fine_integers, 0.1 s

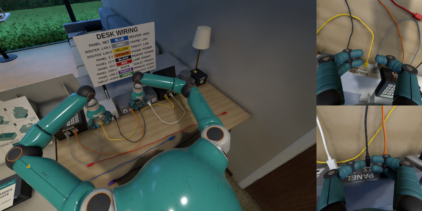R 595 -88 54, 1 13 -99, 2 99 13, 10, tips 0 -16 130, 12 12 130, -12 12 131. L 515 153 117, 0 -1 -100, -22 98 -1, 24, tips 0 21 130, 12 -20 131, -12 -20 131. Base. Camera -46 109 754, 61 -34 -72, -50 -87 -1
59498,-8847,5375,249,31252,2000,1029,0,-1579,12960,1151,1157,13025,-1152,1162,13081,51542,15337,11735,-3422,31207,-121,2399,0,2104,12967,1152,-2020,13113,-1151,-1988,13100,0,0,0

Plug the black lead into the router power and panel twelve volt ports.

57514,-9944,8000,2091,31108,1972,2081,0,-1920,12963,1151,1792,13029,-1151,1868,13080,50435,16813,11149,-5594,30883,-112,2382,0,2115,12961,1152,-2038,13105,-1152,-2006,13092,-5,-2,-1
